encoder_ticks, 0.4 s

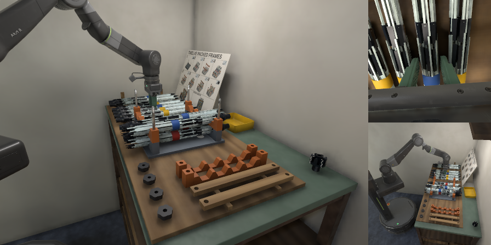R joints 16 66 53 0 61 -152, 680 -248 40, 0 0 -100, 70 71 0, 37. Torso joints 443. Base. Camera -151 -734 343, 87 34 -37, 37 -93 1
2232,2798,2654,2049,2737,321,37,443,0,0,2048

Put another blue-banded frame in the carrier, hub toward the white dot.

2233,2800,2651,2049,2739,321,0,443,0,0,2048
